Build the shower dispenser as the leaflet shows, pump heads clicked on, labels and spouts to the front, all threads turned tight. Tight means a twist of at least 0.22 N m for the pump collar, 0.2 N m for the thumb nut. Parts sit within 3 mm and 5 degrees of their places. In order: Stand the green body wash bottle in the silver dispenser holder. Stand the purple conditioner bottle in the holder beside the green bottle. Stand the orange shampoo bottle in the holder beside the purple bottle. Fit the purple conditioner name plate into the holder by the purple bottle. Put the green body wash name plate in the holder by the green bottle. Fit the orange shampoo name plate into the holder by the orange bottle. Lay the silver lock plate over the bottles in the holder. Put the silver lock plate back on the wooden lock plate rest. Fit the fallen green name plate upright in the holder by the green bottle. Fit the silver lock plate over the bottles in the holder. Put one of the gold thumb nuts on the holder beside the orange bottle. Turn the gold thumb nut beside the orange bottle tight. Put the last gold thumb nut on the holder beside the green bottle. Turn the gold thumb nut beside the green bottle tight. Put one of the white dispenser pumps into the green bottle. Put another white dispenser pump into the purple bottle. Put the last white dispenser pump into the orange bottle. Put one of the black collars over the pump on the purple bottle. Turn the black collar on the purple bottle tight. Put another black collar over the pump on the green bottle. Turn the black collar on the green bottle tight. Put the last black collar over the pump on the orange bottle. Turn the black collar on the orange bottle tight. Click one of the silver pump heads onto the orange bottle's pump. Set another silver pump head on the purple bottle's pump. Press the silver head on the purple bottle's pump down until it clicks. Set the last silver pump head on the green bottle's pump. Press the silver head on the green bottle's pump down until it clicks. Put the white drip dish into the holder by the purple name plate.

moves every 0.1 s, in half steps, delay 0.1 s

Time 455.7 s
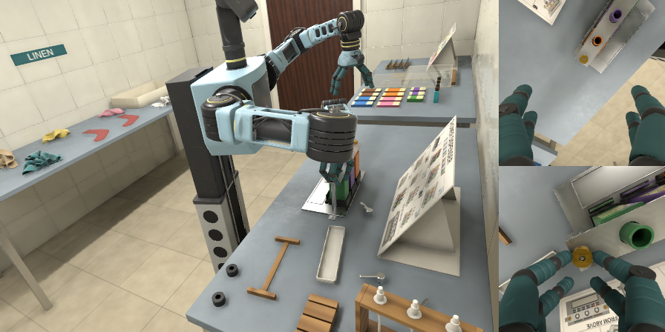C527 R547634466500600500576500565022t519482631i519520632m481517631r481483631e528565393 L580585537500600500401500490112t519566631i519433631m481434631r481566631e542547601

Rt500521491i500471485m500472486r500528486
R498498498500500500500t500531482i500458470m500460471r500540471
R492498494500546500500t500532480i500456466m500466472r500534472e496496494
R487498489500594500500t500529483i500458469m500471477r500529477
R481498489500630500500t500528484i500458470m500472478r500528478
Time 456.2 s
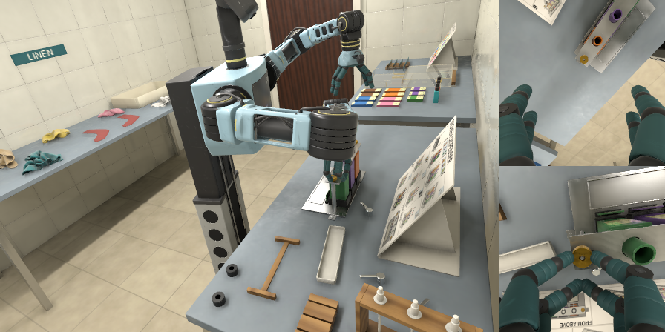C527 R548634466500600500563501577017t519484630i519517631m481505626r481495626e529564394 L580585537500600500401500490112t519566631i519433631m481434631r481566631e542547601

R477498490500646500500
R474498494500652500500
R472498498500654500500m500472479
R474496504500656500500
R475498508500648500500
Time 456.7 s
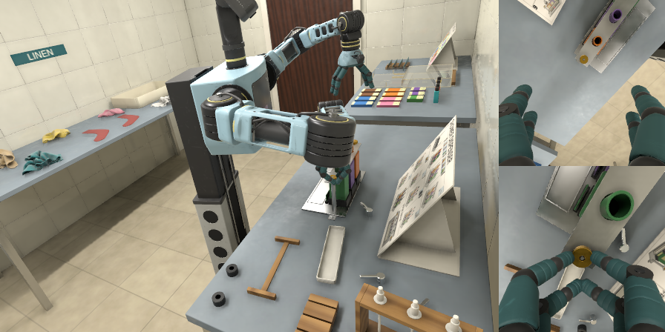C527 R544634465500600500600500492017t519484630i519517631m481505626r481495626e527567392 L580585537500600500401500490112t519566631i519433631m481434631r481566631e542547601

R482496507500608500500
hold
hold
hold
hold
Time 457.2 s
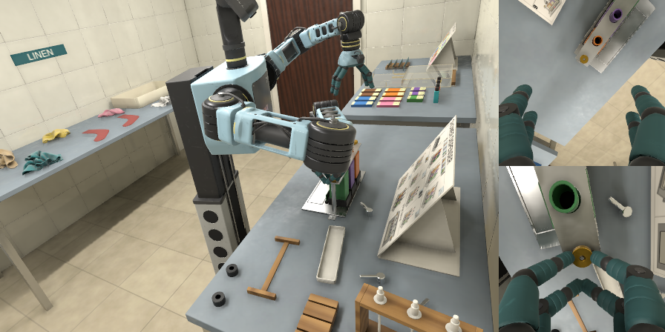C527 R541634466500600500572500431017t519484630i519517631m481505626r481495626e526569392 L580585537500600500401500490112t519566631i519433631m481434631r481566631e542547601

hold
R494498504502544500500
R489498509502586500500
R489498515500618500500
R489496517500630500500e507516514
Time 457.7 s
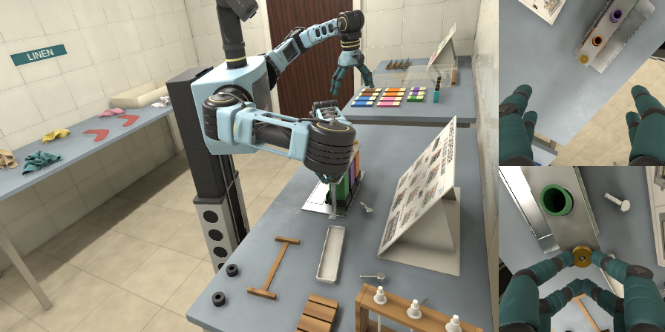C527 R541634467500600500558500418017t518484630i519517631m481505626r481495626e526570392 L580585537500600500401500490112t519566631i519433631m481434631r481566631e542547601

R493496520500634500500
R497498518500630500500
R497498514500596500500
hold
hold
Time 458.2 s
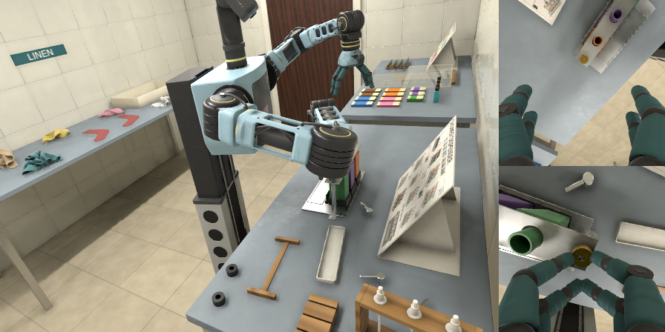C527 R540634471499600500477500403017t517484630i519517631m481505626r481495626e528574395 L580585537500600500401500490112t519566631i519433631m481434631r481566631e542547601

Ri499458469m500472478
Ri499457468m500471477r500529477
Ri499459469
R508496499500522498500t500529484i499458469r500530476
R510496505500558498500i499458468m500470476
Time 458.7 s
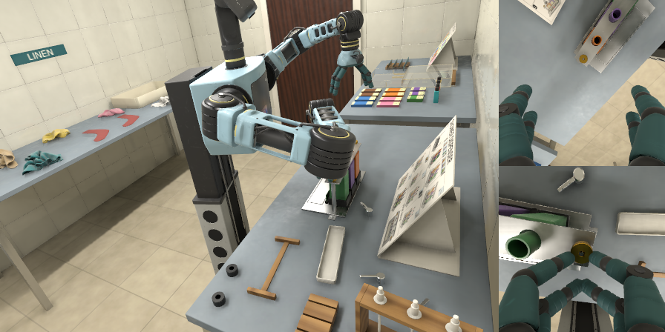C527 R539634471499600500467499406015t518485630i519516630m481505626r481495626e528575396 L579585537500600500401500490112t519566631i519433631m481434631r481566631e542547601

R513496509500592498500t501529483i499458467m500470475r500530475
R517496509500612498500i499458468
R518498505500602498500t502528484i499459469m500470476r500530476
R516498497498568498500
R517498487t501524486i500466475m500472478r500529478
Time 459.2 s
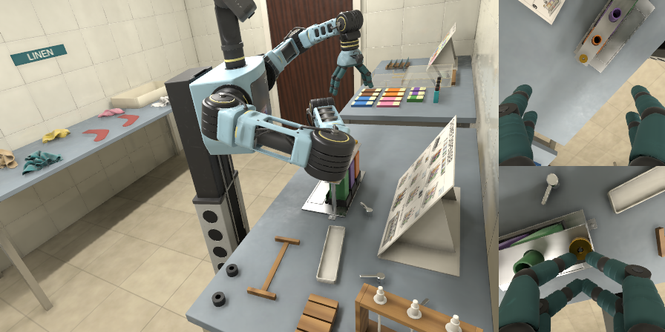C527 R539634475499600501423500437006t518488628i519510628m481505626r481495626e528578398 L579585538500600500401500490112t519566631i519433631m481434631r481566631e543547601

Rt501518490i500473481m500474481r500526481
Rt501516492i500476484m500477484r500523484
Rt502514493i500478486m500479486r500521486
Rt501513493i500479487m500480487r500520487
Rt501506497i500487493m500488493r500512493
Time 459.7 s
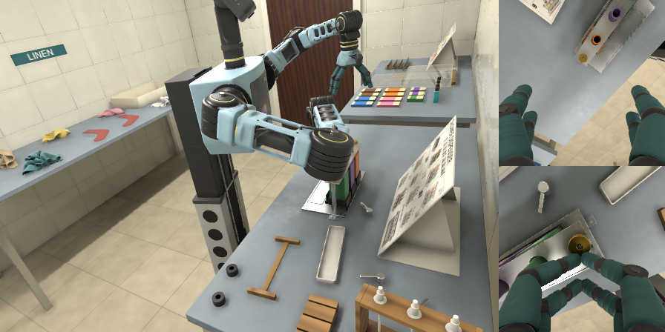C527 R540633476499600501414500449000t517492627i519507627m481505627r481495627e528579399 L579585538500600500401500490112t519566631i519433631m481434631r481566631e543546601

Rt501494502i500504501m500505501r500495501
Rt501485503i500516504m500518504r500482504
Rt501483504i500519505m500518504r500482504
Rt502484503i500519504
R502506496500500500500t502488502i500513502
Rt501498501i500503501
